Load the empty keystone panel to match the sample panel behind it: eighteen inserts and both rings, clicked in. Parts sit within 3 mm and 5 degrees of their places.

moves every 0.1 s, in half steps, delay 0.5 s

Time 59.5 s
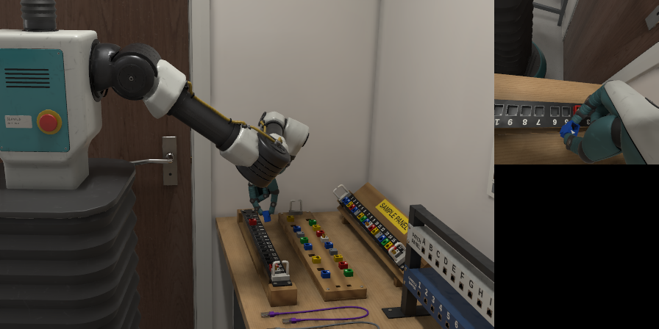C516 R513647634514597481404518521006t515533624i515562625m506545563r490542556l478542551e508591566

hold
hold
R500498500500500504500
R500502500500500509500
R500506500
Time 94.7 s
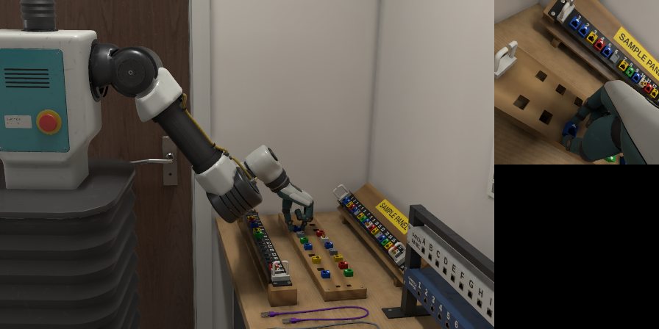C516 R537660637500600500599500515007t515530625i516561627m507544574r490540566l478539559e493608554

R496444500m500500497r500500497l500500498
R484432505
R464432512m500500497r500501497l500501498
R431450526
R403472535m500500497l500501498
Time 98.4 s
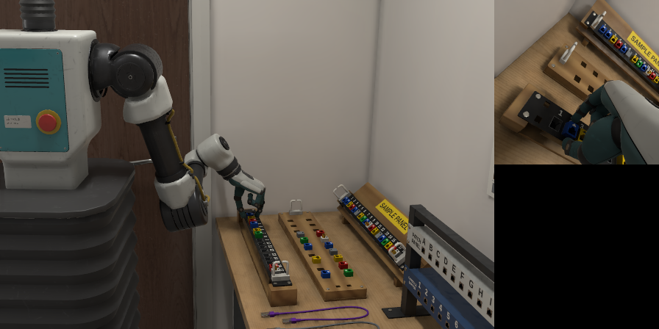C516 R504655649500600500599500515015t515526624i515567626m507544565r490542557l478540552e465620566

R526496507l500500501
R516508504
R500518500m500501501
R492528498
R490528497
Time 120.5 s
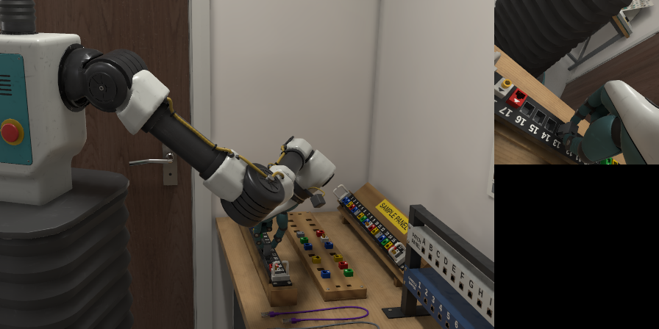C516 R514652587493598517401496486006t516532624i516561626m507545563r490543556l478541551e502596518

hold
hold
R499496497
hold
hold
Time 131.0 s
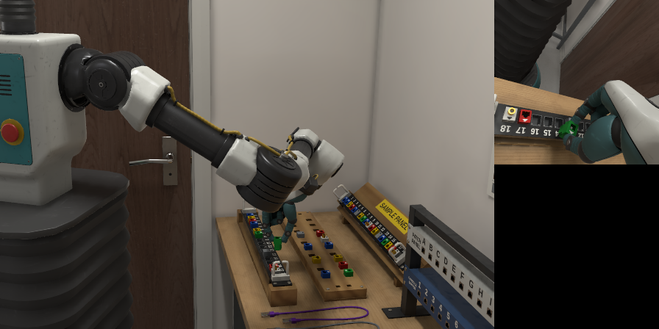C516 R519645581501600501401500515006t516532624i516561626m506545563r490542556l478542551e509584510

R498500499
hold
hold
hold
hold
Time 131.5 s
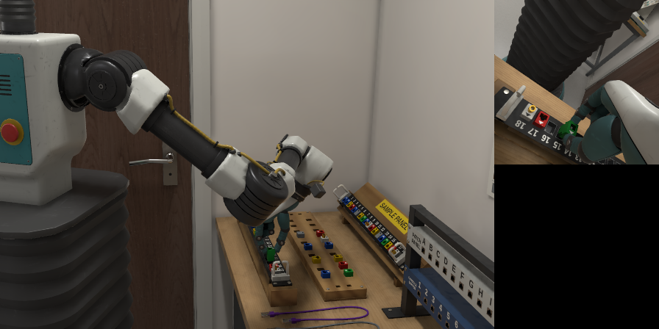C516 R515650577500600500401500484006t516532624i516561626m506545563r490542556l478542551e504593514

R499498502
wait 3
R498498503501500503500
R497498505499502506500
hold
R499500502
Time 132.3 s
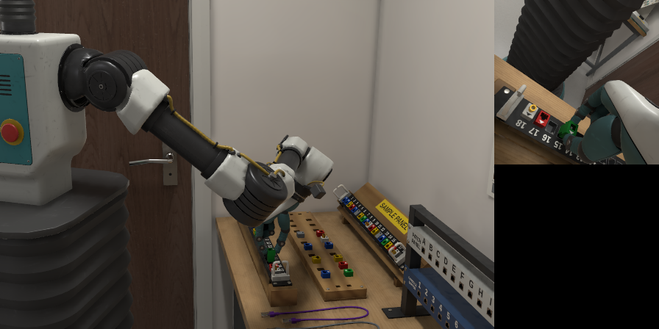C516 R515650577500600500401500485006t516532624i516561626m506545563r490542556l478542551e503594515

R498504499
R498510499
R498518499
R497524501
R497518501
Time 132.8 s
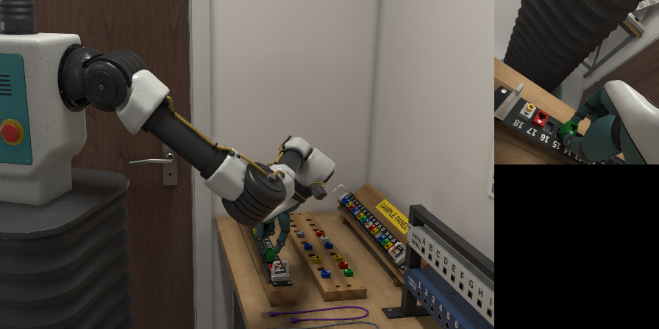C516 R515650578497600499401497485006t516532624i516561626m506545563r490542556l478542551e503594517

hold
hold
hold
Rt501506498i500494498
Rt499500500i500499500
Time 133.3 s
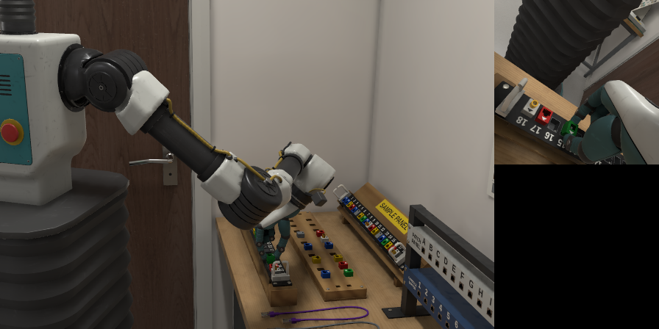C516 R515655578497600499401497485006t516532624i516561626m506545563r490542556l478542551e501597518

Rt500498500i500502500
Rt500496500i500504500
Rt500494500i500507500m500500502r500499502l500499501
Rt500496500m500497504r500497503l501497503
Rm500499506r500499506l500499504
Ri499500500m500500506r500499504l500499503
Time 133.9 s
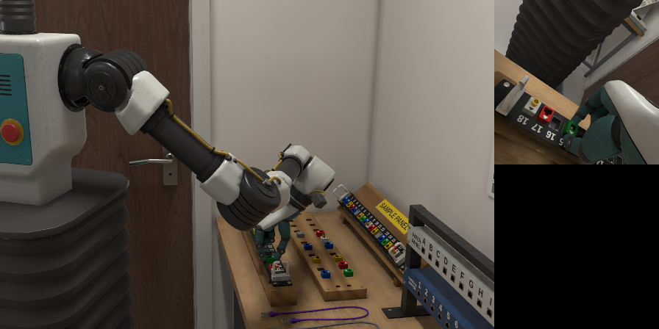C516 R515655578497600499401497485007t516531624i516561626m506545563r490542556l478542551e500597518

R496488500m500500506r500500503l500501504
R494474499501500498500m500500502r500500502l501499504
R484470496500498496500m500500502r500500502l501499504
R466480490501498494500m500500502r500500502
R460496489r500500502
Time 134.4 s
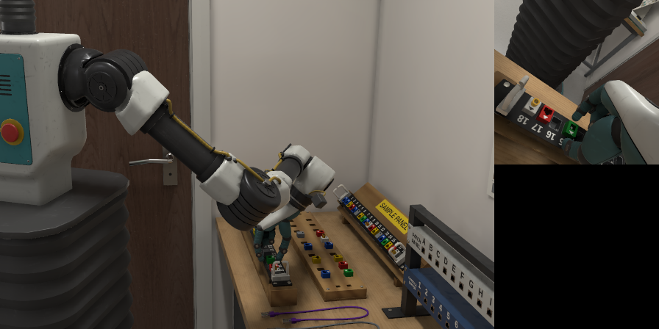C516 R515655578497600499401497485015t515526624i516569626m506543566r490540559l478540554e500597518

R473506492m500500502r500500502
R492514498
R501522503
R503526502
hold
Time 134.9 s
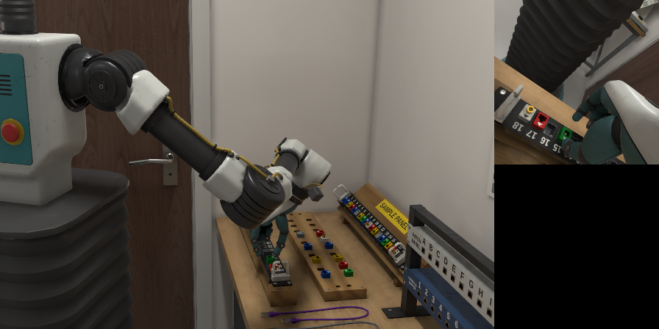C516 R513651577499600500401499485016t515525624i515568626m506543572r490540564l479539559e502595514

Rt498495501
Rt498494502
Rt498493502
R497514501t498492503
R496506500t498491503
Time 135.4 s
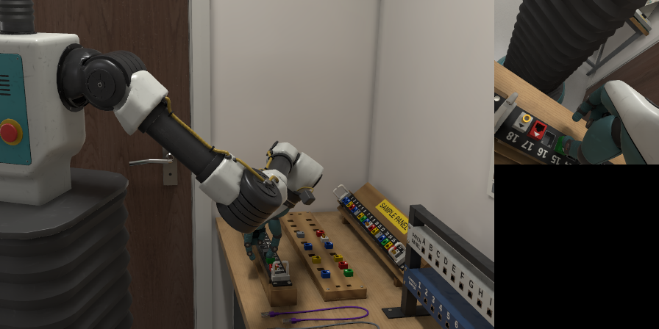C516 R510653576501600500401501485012t516528623i515568626m506543574r490540566l479539559e501596513

R494498499t497490502
R496486500t497490502
R498476499497504501500t498490501
R510476499486524488500t498492501
R523484496474548477500t499495500
R531490494465574464500t501503499
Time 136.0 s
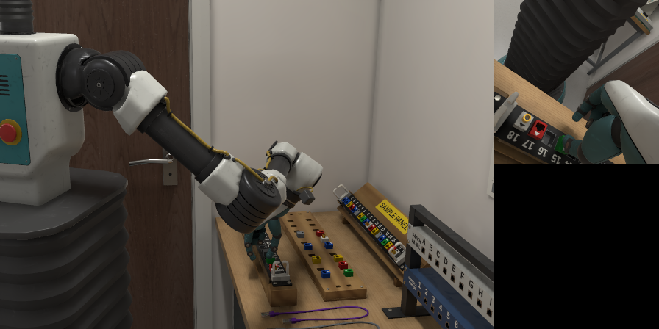C516 R510653576502600500401502485012t516529624i515568626m506543574r490540566l479539559e501596513

R537490491460590457500t501506499
R536486493462598456500t501505499
R534486496469600457500
R534486501476602457500
R532488504482602458500
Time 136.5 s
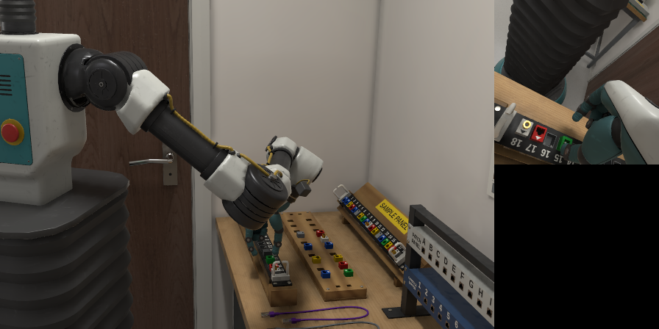C516 R512650575507599492400507499022t513519626i515568626m506543574r490540566l479539559e503593511

R532490509488602459500
R532492513495604460500
R532496516502602460500
R533500518508600461500
R534504521515598460500
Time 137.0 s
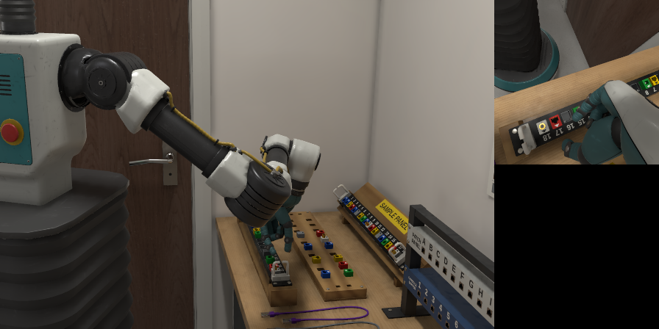C516 R521647572516587453435546561016t515525624i515568626m506543574r490540566l479539559e504591508

R535508524521596462500
R538514526528594463500
R539518529534592464500
R538520530540588465500
R538520530543582467500
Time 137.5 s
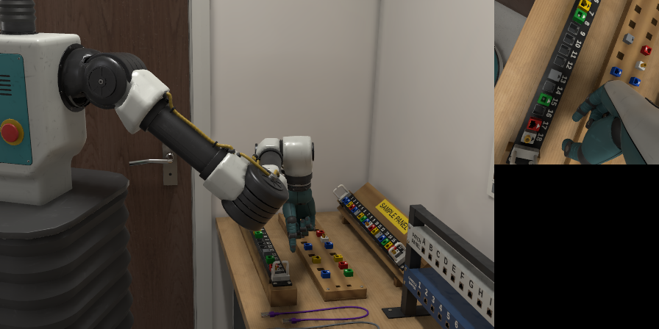C516 R529646575497582443517556581016t515525624i515568626m506543574r490540566l479539559e503593507

R535518528544572470500
R529518523541558475500
R516528513528534483500
R504536505
R499532502
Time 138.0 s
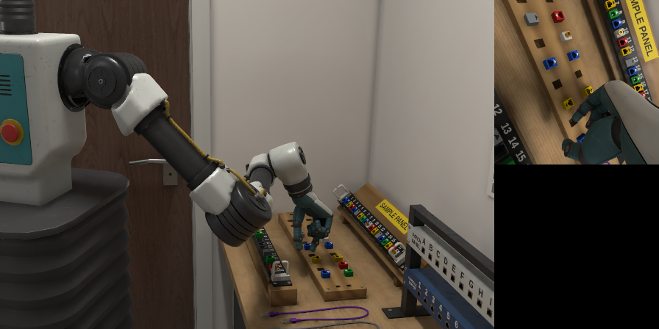C516 R537650581488594467579529555016t515525624i515568626m506543574r490540566l479539559e495602508

R497520501
R497508501
R497502501
hold
hold
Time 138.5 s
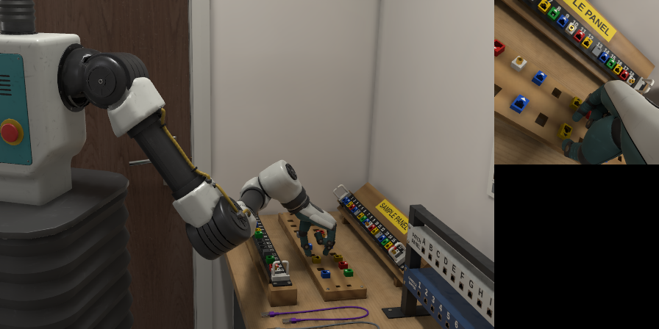C516 R545657587500600500599500516016t515525624i515568626m506543574r490540566l479539559e486609509

hold
Rt500504500i500493499
hold
Rt500504500
Rt500504500i500496500
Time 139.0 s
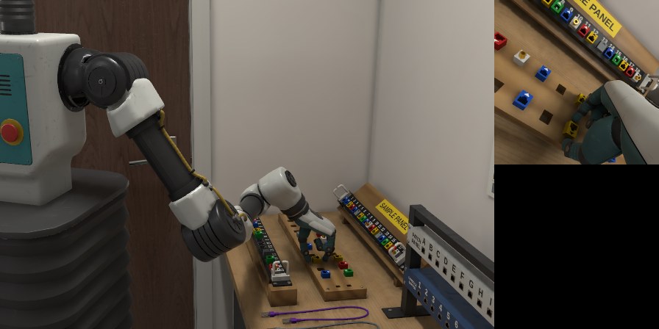C516 R545660588500600500599500516016t515525624i515568626m506543574r490540566l479539559e484610510

Rt500504500i500496500
Rt500501500i500501500
Rt501503499i501497499
Rt501508498i501492498m500500498r500501498l500501498
Rt501511497i502489497m500500497r500500497l501500497
Rm500500497r500500497l501500497
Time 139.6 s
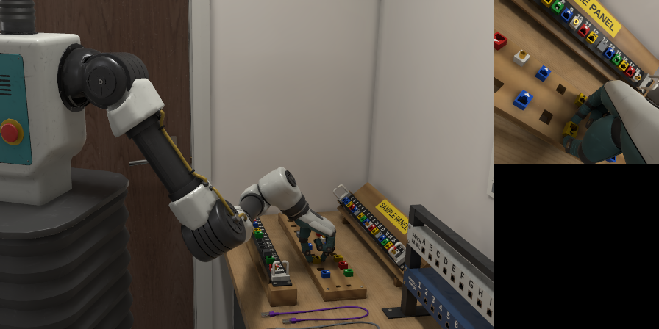C516 R545660588500600500599500516008t515530624i515562625m506543574r490540566l479539559e484610510

R497492501t501511497i502489496m500500497r500500497l501500497
R497484501m500500497r500500497
R497470501m500500497r500500497l500500498
R497454501m500500497r500500497l500500498
R494448494491490504500
R487456486477472512500m500500497r500501498l500501498
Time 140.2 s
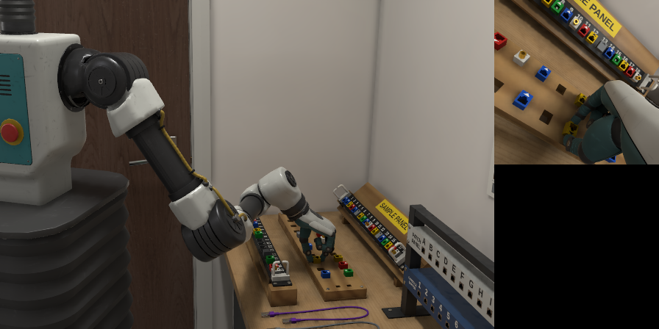C516 R545660588500600500599500516006t515531624i516561625m507543572r490540564l479539557e484610510

R479466477462448523500
R471470470454430529500
R466470467452418533500t501512497m500501498r499501498l500501499
R464470466457414533500
R466472467462410536500
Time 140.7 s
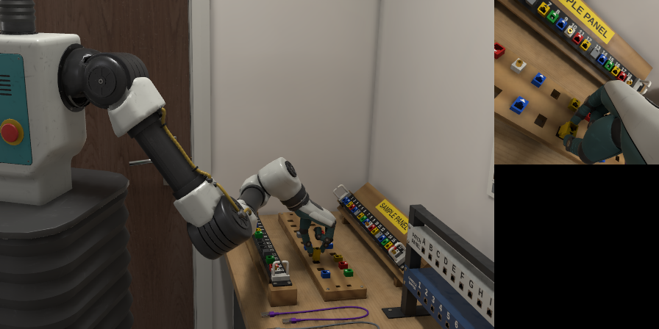C516 R544653587499600499598501517006t515531624i516560625m507544567r491540559l479539553e488607509

R466476467468406537500m500501499r500502499l500501499
R468482471474404538500
R470488472480400539500
R471492477489400540500
R472496480496400541500
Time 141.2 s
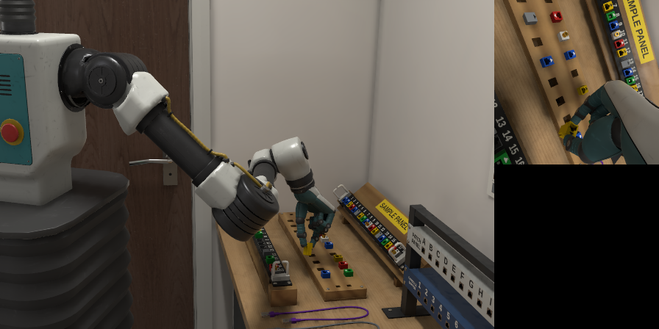C516 R538646579489592461572534561006t515531624i516560625m507544564r490541557l479541552e500596506

R472502484502400542500
R470506488510398544500
R470508492517400544500
R471508495523400545500
R468510500529400546500
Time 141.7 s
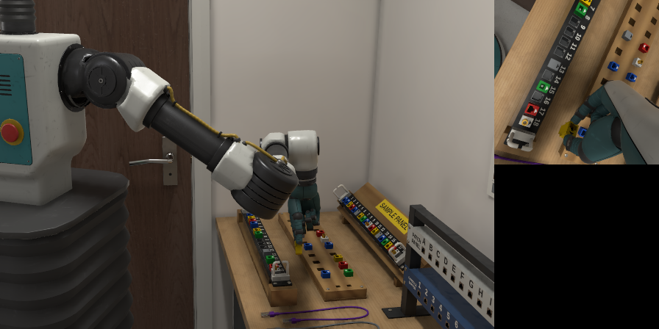C516 R531642571505580440496560580007t515531624i516560625m507545563r490543556l478542551e508585505

R466510504537404545500
R464508507540412543500
R466504508539422540500
R474506506531444531500
R486514504516470516500
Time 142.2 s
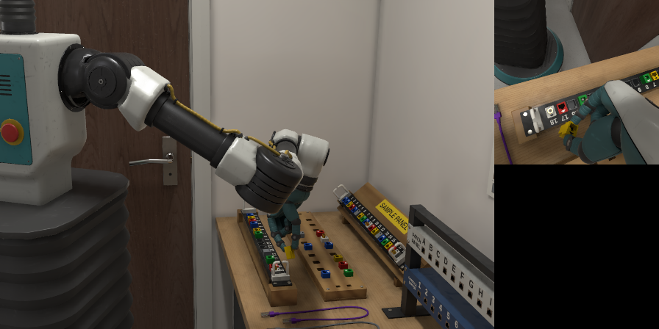C516 R525644569519589459421538547007t515531624i516560625m507545563r490543556l478542551e509584506

R495518502
R497512501t502511497i501489497
hold
hold
R498496499500500500500
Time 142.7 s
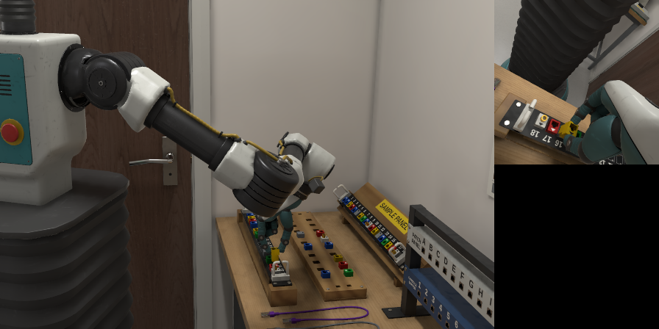C516 R517647572502600497401502489007t515531624i516560625m507545563r490543556l478542551e508586508

hold
hold
R496498503
R496500503
R496506503
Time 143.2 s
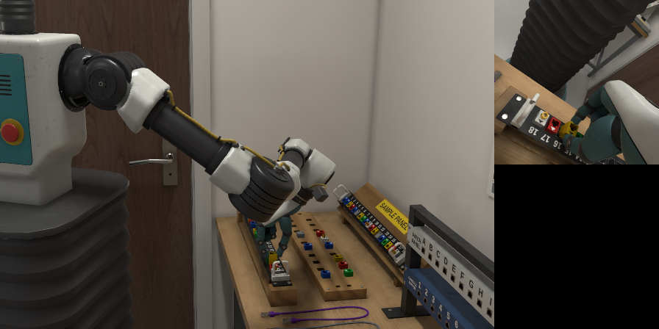C516 R516650572500600500401500484007t516531624i516560625m507545563r490543556l478542551e506589510

R497512501
R497520501
R497524501
R497516501500498500500
R497506501
R498498499500500500500
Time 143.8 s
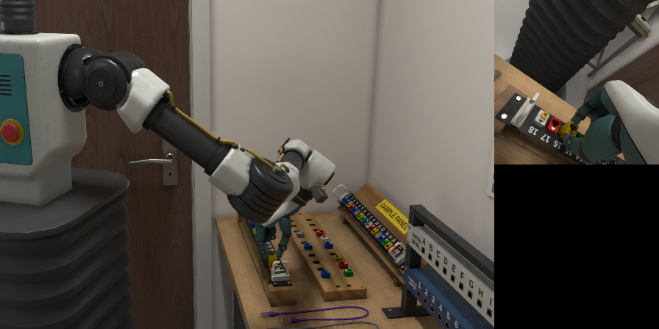C516 R516651572500600500401500484007t516531624i516560625m507545563r490543556l478542551e506590510

hold
hold
Rt500506498i501494498
Rt501500500i500499500
Rt500498500i500502500
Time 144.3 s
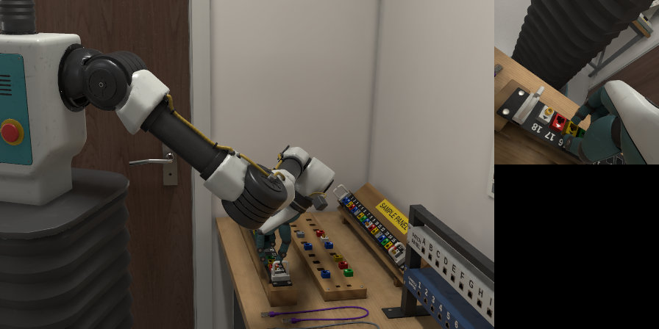C516 R516655572500600500401500484007t516531624i516560625m507545563r490543556l478542551e503594512

Rt500496500i499504500
Rt500494500i500507500m500500502r500499502l500499501
Rt500495500m500498506r500496503l501497503
Rt500498500i500504500m500499504r500499505l500499504
Rm500499508r500499504l500499503
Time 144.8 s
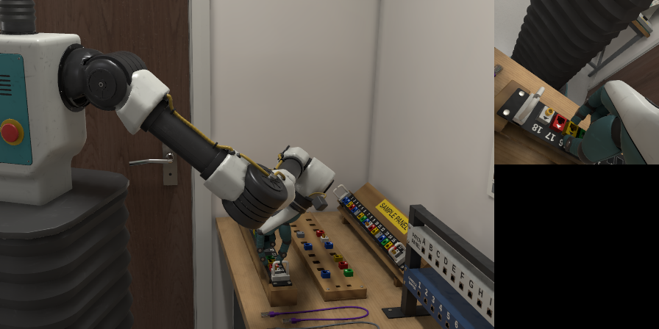C516 R516655572500600500401500484008t516530624i515561626m507545563r490543556l478542551e503593511

R497488501m500500503r500501505l500499506
R495474502r500499505
R483470497m499500502
R465480492r500500502l501500501
R460496489r500500501
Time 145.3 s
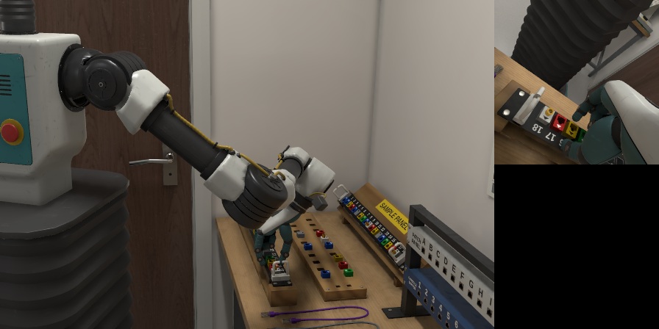C516 R516655572500600500401500484017t516524624i515568626m507544567r490541560l478540554e503593511

R473506494m500500502
R491516500
R503526504i500499500
R505526503t499501500
R502520501
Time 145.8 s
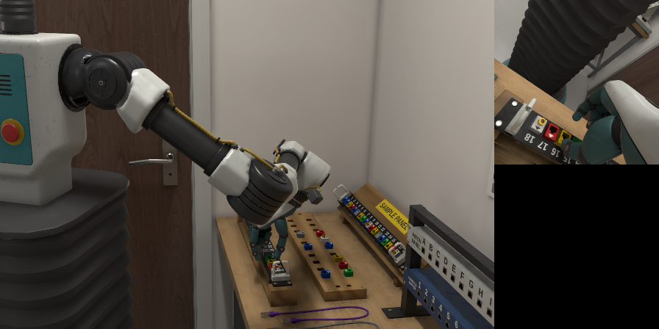C516 R512651571500600500401500484017t516525624i515569626m506543572r490540565l479539559e505590508

Rt498495502
R498518499
Rt497492502
Rt497491502
Rt497490503
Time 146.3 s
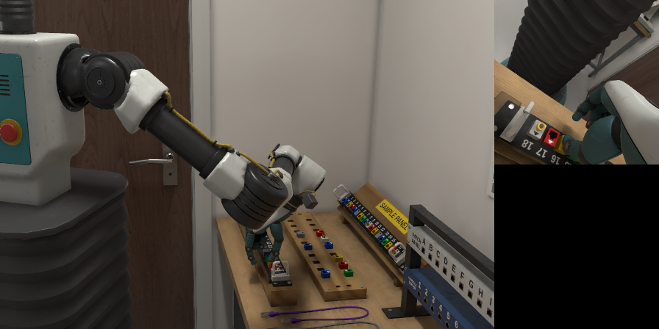C516 R511654571501600500401501484011t517530623i515569626m506543574r490540566l479539559e503592508

Rt497489503
R497504498t496489503
R494494499t496488502
R496482500t497488502
R498474499498504499500t498490501
R511476492484524487500t498492500
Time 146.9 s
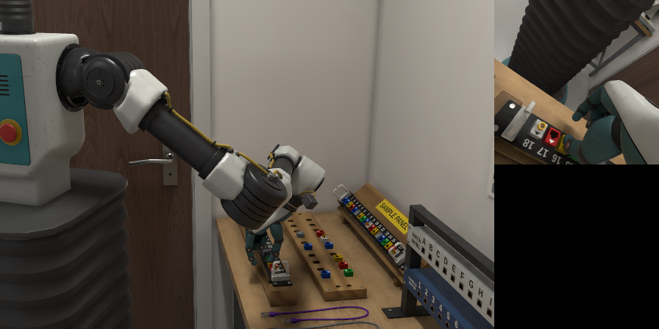C516 R511654571501600500401501484011t516530623i515569626m506543574r490540566l479539559e503592508

R523484483471546475500t500500499
R535490478460570462500t502506499
R541488475455584452500t502507499
R543488476459594450500t502505499
R541486479464598450500
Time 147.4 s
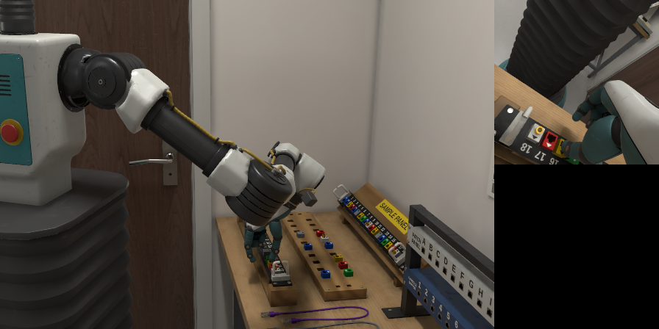C516 R510652571500600500401500484018t514523626i515569626m506543574r490540566l479539559e505589506

R537488482471598450500
R535488487477598451500
R534490492484598450500
R534494496491598449500
R535498499499598449500
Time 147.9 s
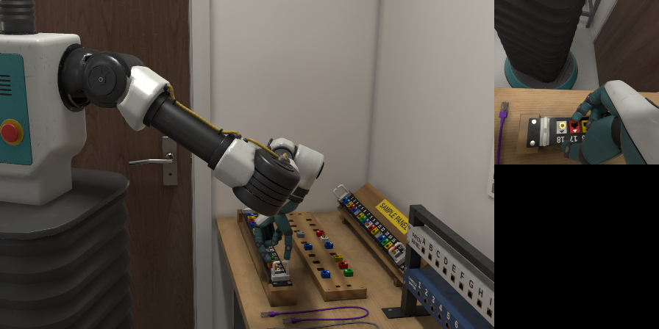C516 R519649564520591463412533534017t515524625i515569626m506543574r490540566l479539559e508583502

R535500503506598448500
R536504509514594450500
R537508511521592450500
R541512513527590451500
R540514515532588451500
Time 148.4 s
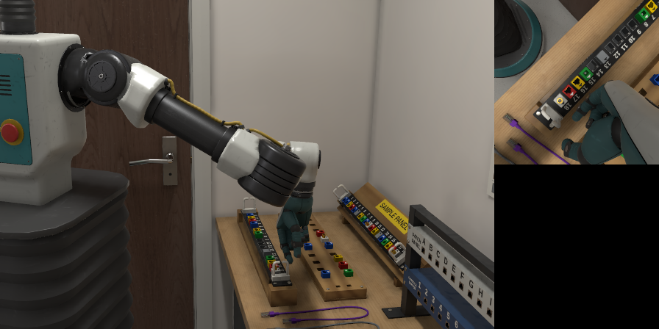C516 R528646560510575435480566572016t515525624i515569626m506543574r490540566l479539559e510578499

R540518518538584452500
R538518521544578454500
R535518519544568458500
R529518518540554465500
R517528511526532478500
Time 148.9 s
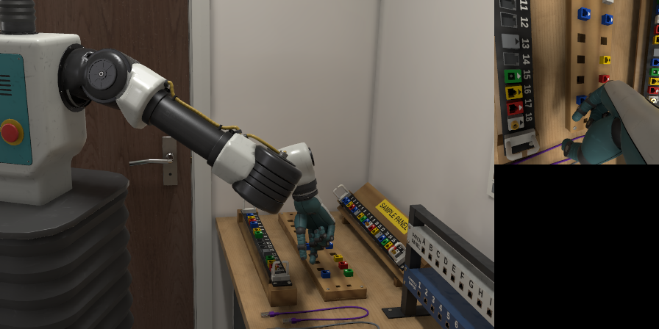C516 R537648562492582444561549563016t515525624i515569626m506543574r490540566l479539559e507581496

R506536506511514488500
R499532502
R498522503
hold
hold
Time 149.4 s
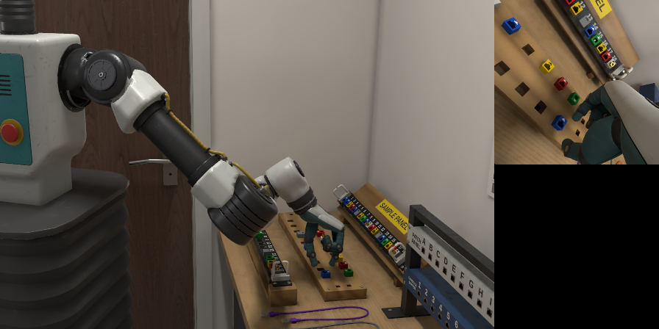C516 R547653567499598478598506521016t515525624i515568626m506543574r490540566l479539559e497596496

hold
Rt500504500i500494500
hold
Ri500494500
Rt500504500i501494500
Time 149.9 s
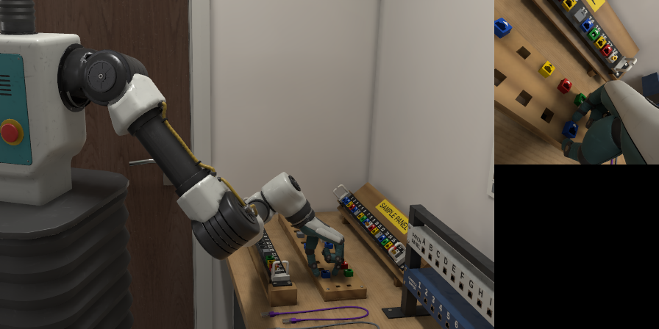C516 R548660568503598483599500515016t515525624i515568626m506543574r490540566l479539559e490603498

Ri501494500
Rt500504500i500498499
Rt500502499i500495498
Rt500506498i501491497m500500498r500500498l500501499
Rt501511497i502487496m500500497r500500497l501500497
Rm500500497
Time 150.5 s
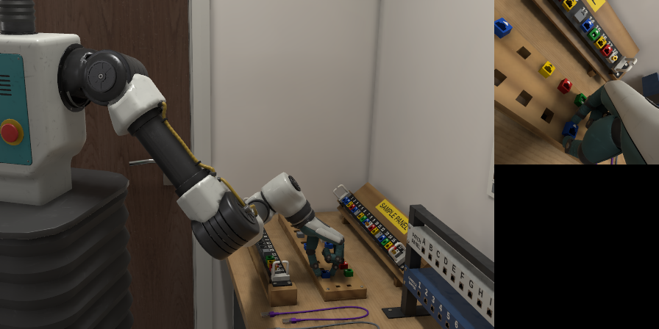C516 R548660568503598483599500515009t515529624i515562626m506543574r490540566l479539559e490603498

R497496501m500500497r500500497l501500497
R497490501m500500497r500500497
R497480501m500500497l500500498
R497460501m500500497r500500497l500500498
R497446501
